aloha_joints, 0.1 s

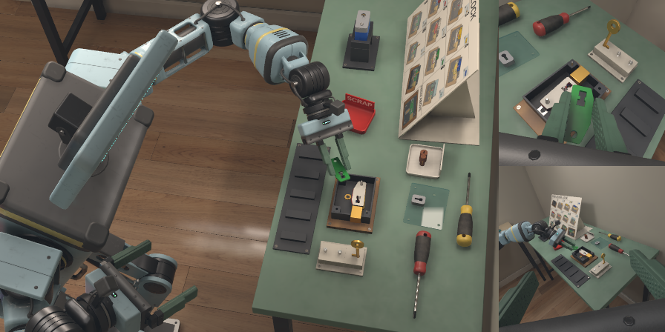R joints 104 63 -5 119 -67 79 9, 403 -263 1255, 54 79 -29, 82 -57 0, 110. L joints 119 59 -83 100 -75 47 -21, 613 209 940, 42 -64 -64, -83 -55 -1, 27. Torso joints 325. Base. Camera 765 -792 2355, -20 55 -81, 97 22 -9
[2.084, 1.027, -1.447, 1.753, -1.313, 0.816, -0.364, 0.24, 1.813, 1.106, -0.089, 2.077, -1.163, 1.374, 0.160, 1.00, 0.325, 0.000, 0.000, 0.000]

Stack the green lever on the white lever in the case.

[1.988, 0.876, -1.305, 1.470, -1.106, 1.030, -0.800, 0.00, 1.823, 1.104, -0.093, 2.073, -1.163, 1.378, 0.161, 1.00, 0.323, 0.000, 0.000, 0.000]
